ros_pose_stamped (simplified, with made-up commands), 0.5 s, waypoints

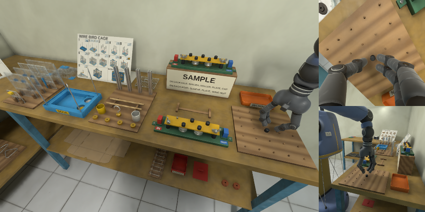R 708 -295 53, -1 1 -100, 57 82 0, 23, tips 0 -24 177, 15 22 178, -15 22 178. Camera 135 23 545, 69 27 -67, 36 -93 -1
pose: {position: {x: 0.7082, y: -0.2948, z: 0.0535}, orientation: {x: -0.298, y: -0.955, z: -0.002, w: 0.005}}
gripper: {position: 0.0232}
thumb: {thumb_x: 0.0000, thumb_y: -0.0238, thumb_z: 0.1770}
index: {index_x: 0.0152, index_y: 0.0219, index_z: 0.1782}
middle: {middle_x: -0.0152, middle_y: 0.0218, middle_z: 0.1783}

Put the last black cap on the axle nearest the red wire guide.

pose: {position: {x: 0.7090, y: -0.2954, z: 0.0228}, orientation: {x: -0.298, y: -0.954, z: -0.003, w: 0.000}}
gripper: {position: 0.0235}
thumb: {thumb_x: 0.0000, thumb_y: -0.0238, thumb_z: 0.1769}
index: {index_x: 0.0152, index_y: 0.0221, index_z: 0.1782}
middle: {middle_x: -0.0152, middle_y: 0.0214, middle_z: 0.1782}
